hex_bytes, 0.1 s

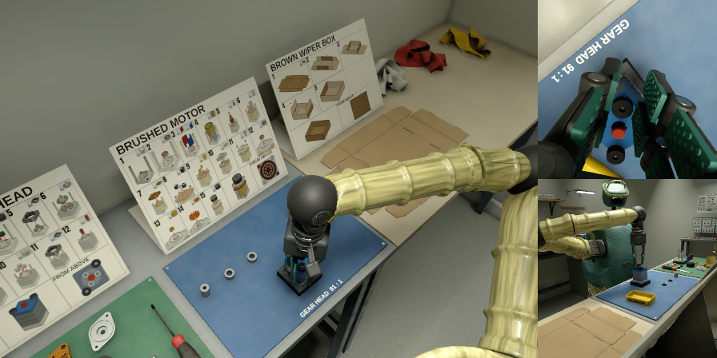R 78 773 445, -1 100 0, -98 -1 20, 22. Camera 890, 1 74 67, 100 -1 0

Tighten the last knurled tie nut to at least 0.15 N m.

7FB7CD7FF7F97F458BCDF
